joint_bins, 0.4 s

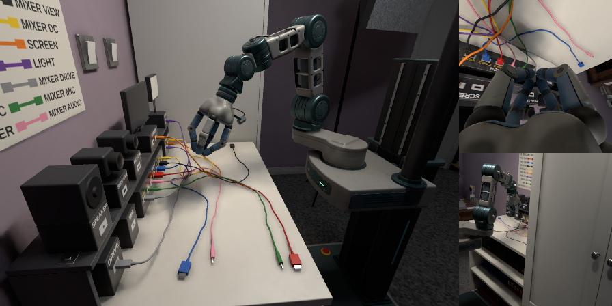R joints 58 -84 7 112 -3 30 -47, 568 77 164, 46 27 -85, 17 91 38, 12, tips 0 -15 158, 16 0 157, 0 16 158, -16 0 158. Torso joints 542. Base. Camera 553 721 430, -10 -91 -40, -99 10 1

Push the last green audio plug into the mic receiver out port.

118 114 128 142 111 114 108 20 128 128 128 128 128 128 128 128 128 128 128 128 128 128 128 128
